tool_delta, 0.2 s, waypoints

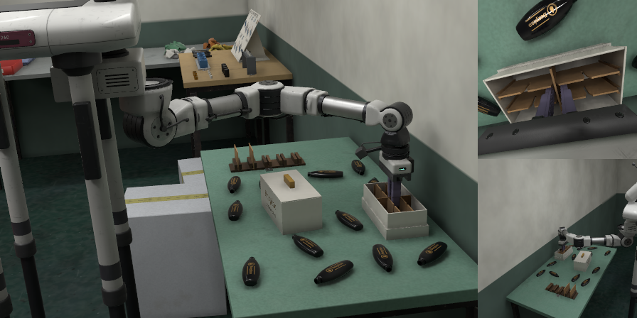R 361 650 1484, 0 100 0, -10 0 100, 14. Base. Camera 708, -2 33 95, 100 6 0

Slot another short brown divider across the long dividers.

R503505474500500498500 B500500500
